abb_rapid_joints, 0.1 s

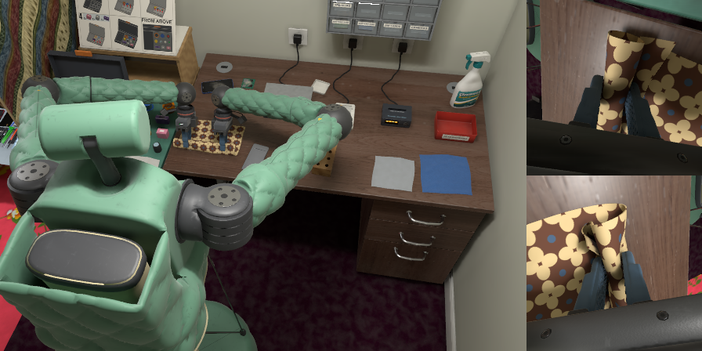R joints 74 28 -100 93 96 -83 -27, 681 -36 187, -41 0 -91, -91 -1 41, 19. L joints 76 35 -103 96 97 -82 -30, 677 115 187, -41 0 -91, 91 0 -41, 25. Torso joints 697. Base. Camera -483 -491 1673, 57 15 -81, 19 -98 -5
T_ROB_R: MoveAbsJ [74.0,28.0,-99.9,92.5,96.2,-83.3,-26.7], vmax, fine, tool0;
T_ROB_R: g_MoveTo 18.9;
T_ROB_L: MoveAbsJ [75.8,35.0,-102.5,95.7,97.0,-82.0,-30.3], vmax, fine, tool0;
T_ROB_L: g_MoveTo 25.4;
Set_torso [696.9];
Set_base [0.0,0.0,0.0];

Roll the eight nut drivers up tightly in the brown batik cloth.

T_ROB_R: MoveAbsJ [73.9,28.0,-99.9,92.2,96.2,-83.3,-26.5], vmax, fine, tool0;
T_ROB_R: g_MoveTo 11.9;
T_ROB_L: MoveAbsJ [75.9,34.9,-102.6,95.7,96.8,-82.1,-30.1], vmax, fine, tool0;
T_ROB_L: g_MoveTo 22.6;
